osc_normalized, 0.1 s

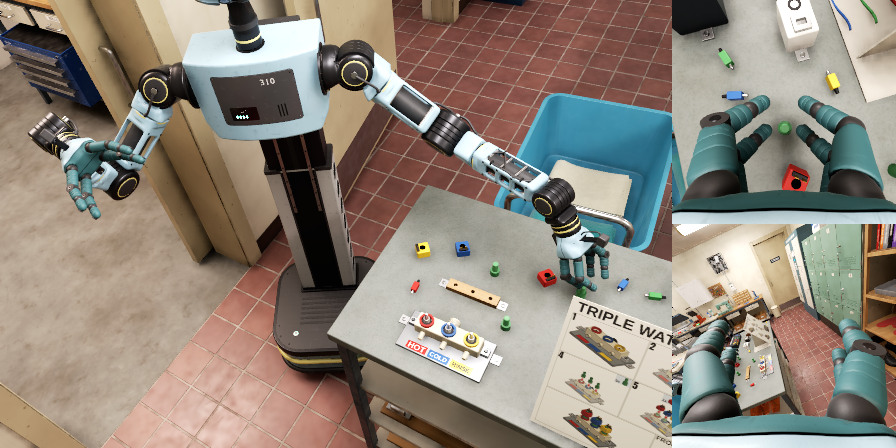R 474 -213 1408, 65 75 -7, 69 -63 -35, 112, tips 19 -66 131, 19 66 131, -19 66 131, -19 -66 131. L 450 735 959, 43 40 -81, 68 -73 0, 28, tips 19 22 131, 19 -22 131, -19 -22 131, -19 22 131. Base. Camera 1210 337 2080, -65 -13 -75, -3 99 -15

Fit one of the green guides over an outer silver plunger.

[0.000, 0.000, 0.000, 0.000, 0.000, 0.000, -1.00, 0.000, 0.000, 0.000, 0.000, 0.000, 0.000, 0.000, 0.000, 0.000, 0.000, 0.000, 0.000, 0.000, 0.000, 0.000, -0.004, 0.000, -0.003, 0.49, 0.000, 0.000, 0.000, 0.000, 0.000, 0.000, 0.000, 0.000, 0.000, 0.000, 0.000, 0.000, 0.000, 0.000, 0.000]
